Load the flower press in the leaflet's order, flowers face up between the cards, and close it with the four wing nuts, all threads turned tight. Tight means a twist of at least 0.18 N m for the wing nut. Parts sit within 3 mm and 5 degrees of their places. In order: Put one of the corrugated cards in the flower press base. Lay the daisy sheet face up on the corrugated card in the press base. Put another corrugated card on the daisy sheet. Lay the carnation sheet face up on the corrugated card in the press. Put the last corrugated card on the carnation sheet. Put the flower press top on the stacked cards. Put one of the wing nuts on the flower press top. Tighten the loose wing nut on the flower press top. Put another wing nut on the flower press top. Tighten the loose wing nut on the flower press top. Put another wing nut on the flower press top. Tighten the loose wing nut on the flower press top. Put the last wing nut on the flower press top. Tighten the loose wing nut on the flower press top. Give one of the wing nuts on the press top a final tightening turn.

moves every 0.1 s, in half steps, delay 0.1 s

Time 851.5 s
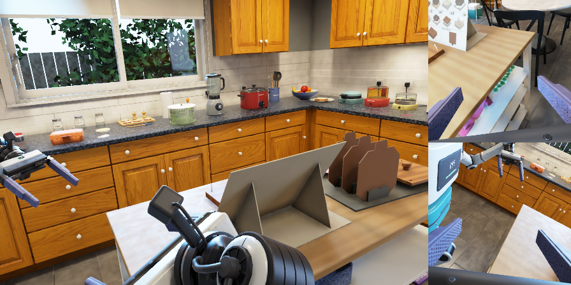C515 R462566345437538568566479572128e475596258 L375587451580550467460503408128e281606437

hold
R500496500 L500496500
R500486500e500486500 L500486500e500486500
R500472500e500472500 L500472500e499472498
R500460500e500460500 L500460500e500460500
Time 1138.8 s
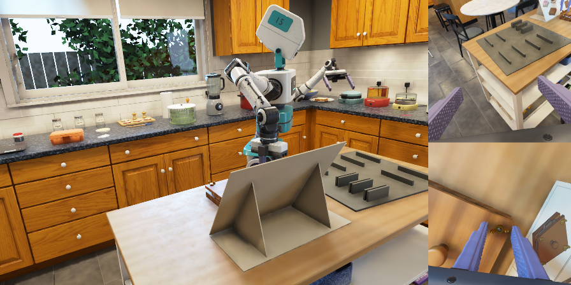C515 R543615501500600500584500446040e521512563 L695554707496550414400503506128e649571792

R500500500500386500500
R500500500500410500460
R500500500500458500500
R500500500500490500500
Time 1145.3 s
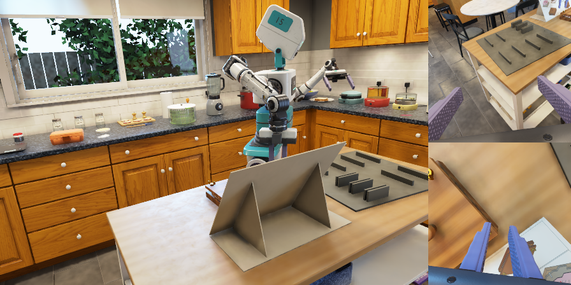C515 R553606506500600500597500477030e520508566 L695554707496550414400503506128e649571792

R526502515500394500500
R527500514500394500500
R526500515500396500500
R527502516500396500500
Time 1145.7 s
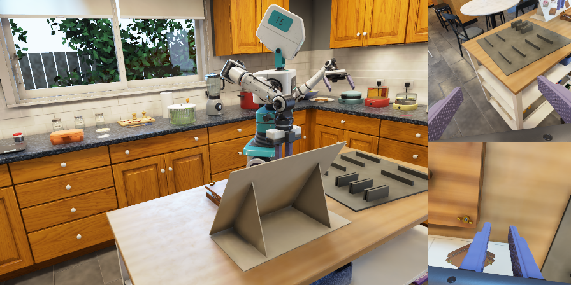C515 R558606509500600500584500554030e517512566 L695554707496550414400503506128e649571792

R527502516500396500500
R527502514501396502500
R526500515501396502500
R528500515500396500500
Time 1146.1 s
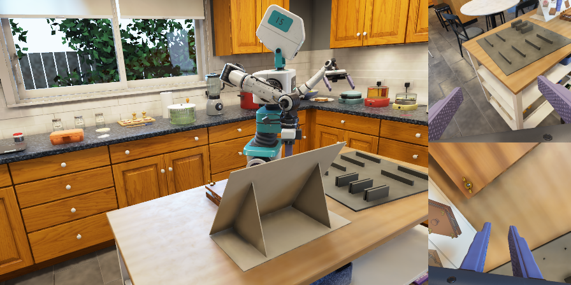C515 R565606513500600500510500599030e516516565 L695554707496550414400503506128e649571792

R526500515500396500500
R526502515500394500500
R527502514500394500500
R528502515500396500500
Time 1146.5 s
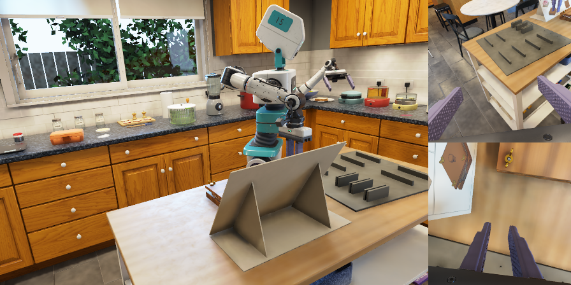C515 R571607516500600500435500576030e517519564 L695554707496550414400503506128e649571792

R527500516502396499500
R526500515500396500500
R526502515500396500500
R526502515500398500500
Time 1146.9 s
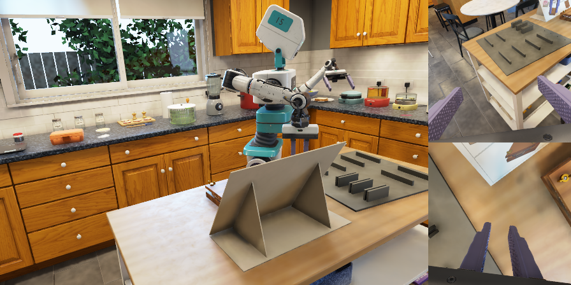C515 R576607519500600500401500517030e517521562 L695554707496550414400503506128e649571792

R526500515500402500500
R522500512500418500500
R514500508502444499500
R507502503502470499500
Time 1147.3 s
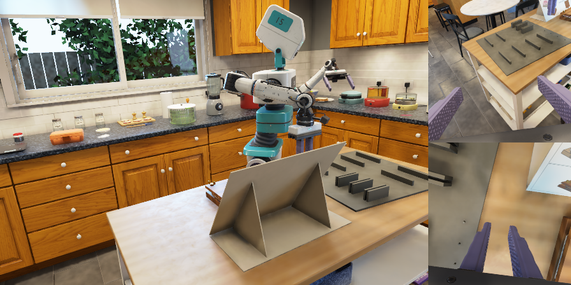C515 R582607522500600500417500444030e519524560 L695554707496550414400503506128e649571792

R503502501500488500500
hold
hold
hold
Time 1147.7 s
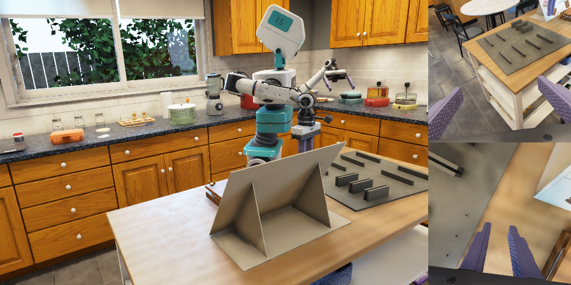C515 R583607523500600500423500436030e519524560 L695554707496550414400503506128e649571792

B498500495
B491500482
R497500499 B481501465
R493498500 L496498498 B473501450
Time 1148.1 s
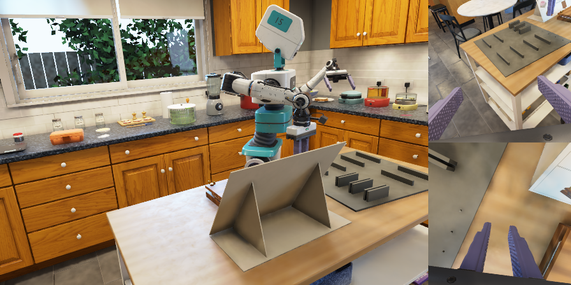C515 R571607524499600500420500441030e509524565 L693554702491550414401502512128e651571789

B469501442
R498500501 B469502441
B473502448
R501498502500502500500 B480501461
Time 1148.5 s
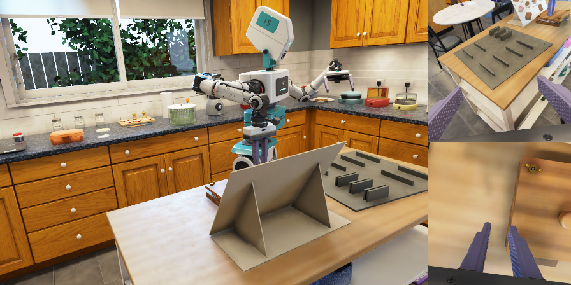C515 R535607532500600500411500454030e485523579 L683554689478550417404503527128e656571782

R504500500 B489500478
L503502501
R506500499
hold
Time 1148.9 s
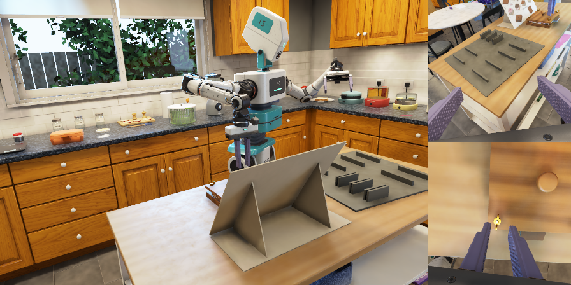C515 R523607536500600500408500460030e471524589 L680554684473550418405503533128e658571778

hold
R497502499500498500500
hold
R500500500
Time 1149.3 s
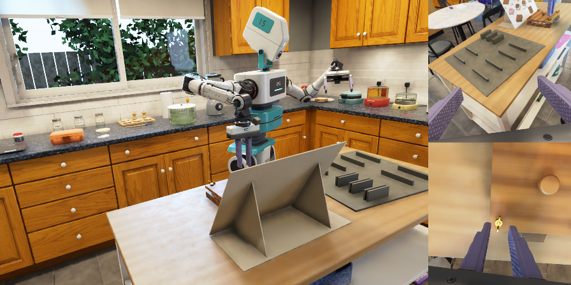C515 R523607536500600500409500459030e472524588 L680554684473550418405503532128e658571778

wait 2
R500506500
R503514501500502500500
R503522501
R502528499500502500500
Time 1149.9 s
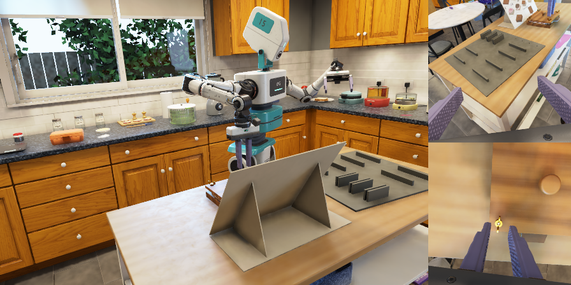C515 R523609536500600500409500460030e472524588 L680554684473550418405503532128e658571778

R502526499
R501522502500502500500
R500516500
R500510500
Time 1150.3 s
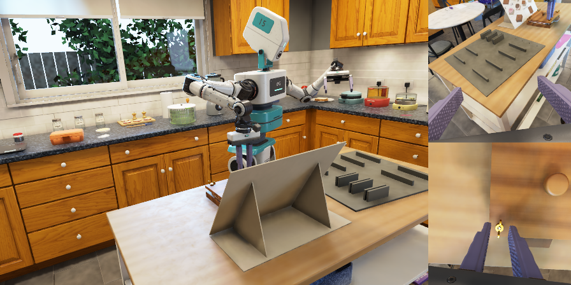C515 R524614536500600500408500461030e473525587 L680554684473550418405503532128e658571778

hold
hold
R500500500500500500470
hold
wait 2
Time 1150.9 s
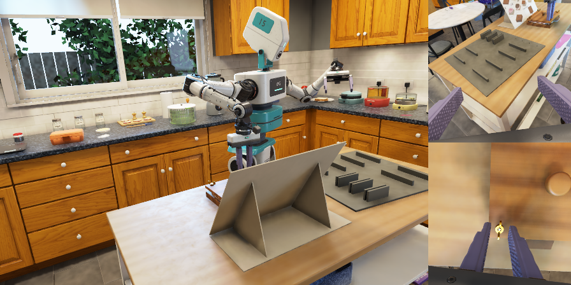C515 R524615536500600500408500461030e473525587 L680554684473550418405503532128e658571778

hold
hold
hold
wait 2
R500500500500508500505
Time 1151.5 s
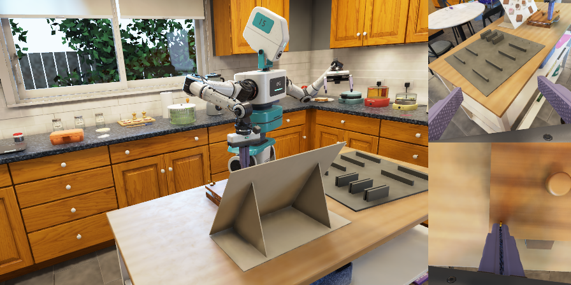C515 R524615536500600500408500461002e473525587 L680554684473550418405503532128e658571778

R500502500500550500500
R500504500500586500500
R500504500500564500500
hold
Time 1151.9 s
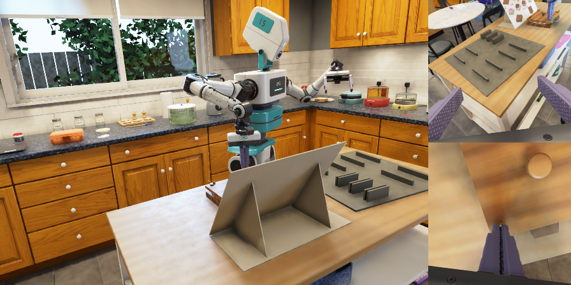C515 R524615536500600500400500502002e474524586 L680554685473550418405503532128e658571778

hold
hold
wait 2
R500504500500550500500
R500504500500592500500
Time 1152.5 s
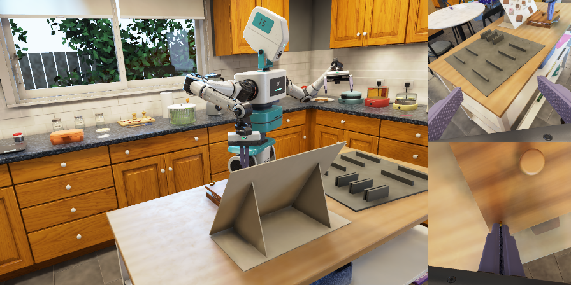C515 R524615536500600500402500518002e474524586 L680554685473550418405503532128e658571778

R500504500500568500500
hold
hold
hold
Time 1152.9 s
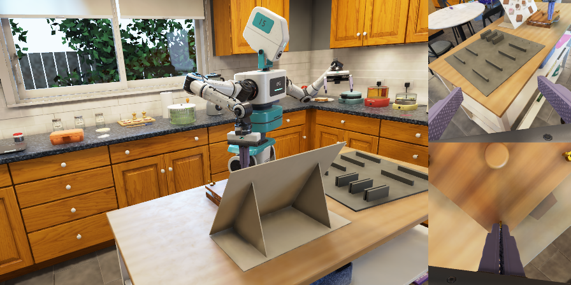C515 R524615536500600500411500546002e474523586 L680554685473550418405503532128e658571778

R500504500500552500500
R500504500500594500500e502506496
R500504500500570500505
hold
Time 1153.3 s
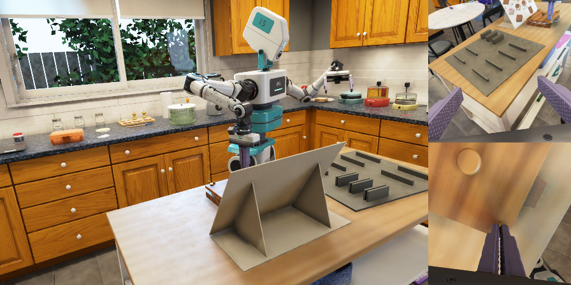C515 R524615536500600500438500578004e474524586 L680554685473550418405503532128e658571778

R500504500500508500505
hold
hold
hold
R500504500502544499500
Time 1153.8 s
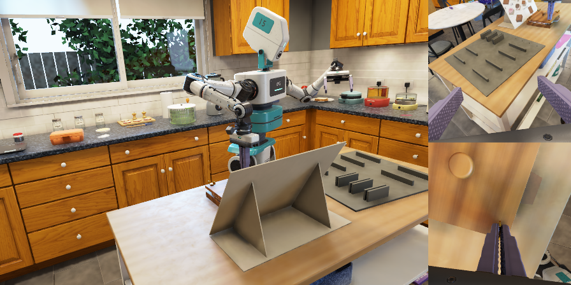C515 R524615536500600500439500580004e474524586 L680554685473550418405503532128e658571778

R500504500502580499500
R500504500500560500505
hold
R500504500500508500505
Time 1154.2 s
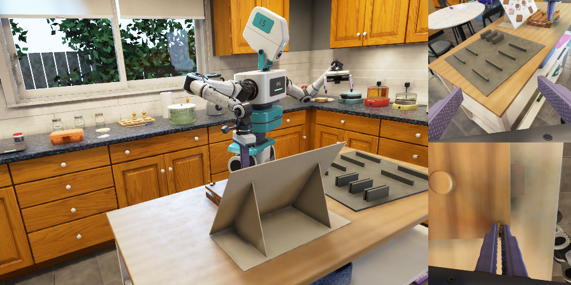C515 R524615536500600500471500596007e474523586 L680554685473550418405503532128e658571778

hold
hold
hold
R500504500500504500518
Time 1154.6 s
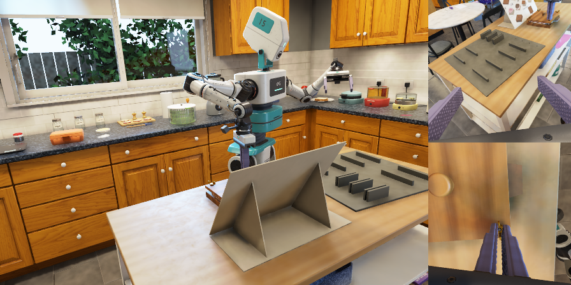C515 R524615536500600500472500596008e474523586 L680554685473550418405503532128e658571778

hold
hold
hold
R498494501
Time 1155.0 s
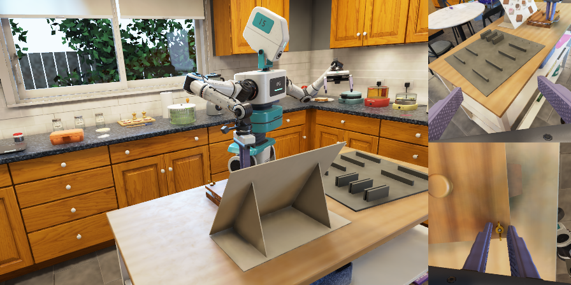C515 R524616536500600500474500597026e474523586 L680554684473550418405503532128e658571778

R500482500
R497462507
R490442518
R478434537
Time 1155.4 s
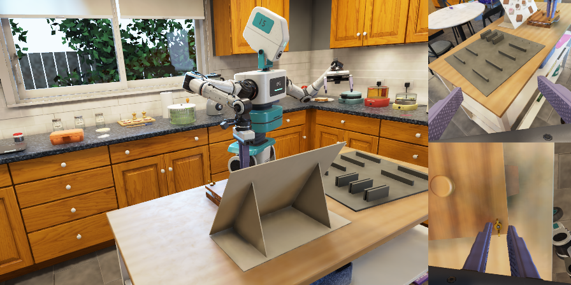C515 R523608538500600500474500597026e472520590 L680554684473550418405503532128e658571778

R466438559
R457446576
R454448585503500501500
R454450585
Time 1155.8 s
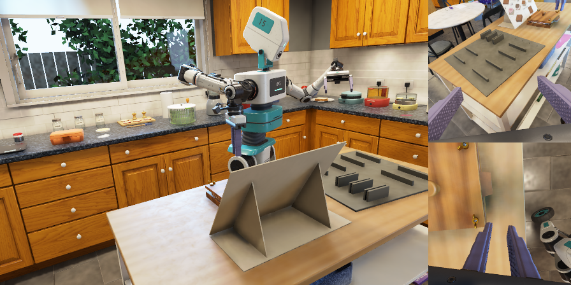C515 R516597551500600499474501597026e467514602 L680554684473550418405503532128e658571778

R456452581e468502600
R462462568e467534579
R475476546e473542552
R487488525e486530523
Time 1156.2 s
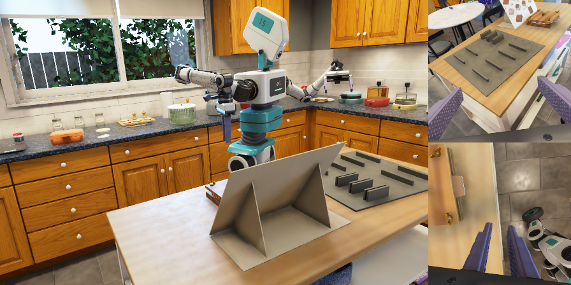C515 R507587568500600499474501597026e459516626 L680554685473550418405503532128e658571778

R496496509
R498498501
hold
hold
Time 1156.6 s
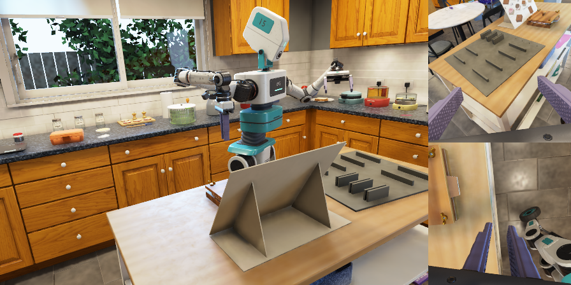C515 R506586569500600500474500597026e458518627 L680554684473550418405503532128e658571778

hold
hold
hold
hold
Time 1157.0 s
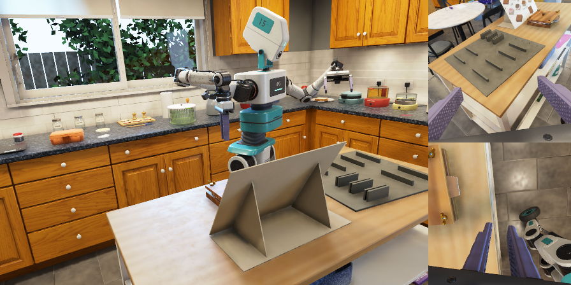C515 R506586569500600500474500597026e458518627 L680554684473550418405503532128e658571778

hold
hold
hold
hold
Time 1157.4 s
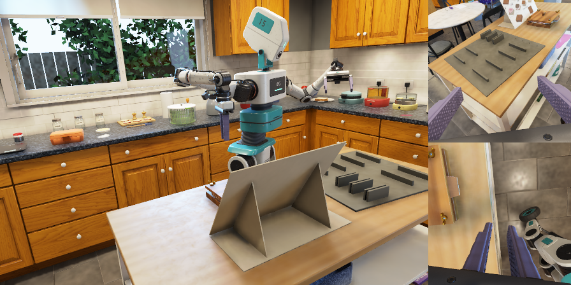C515 R506586569500600500474500597026e458518627 L680554684473550418405503532128e658571778

done
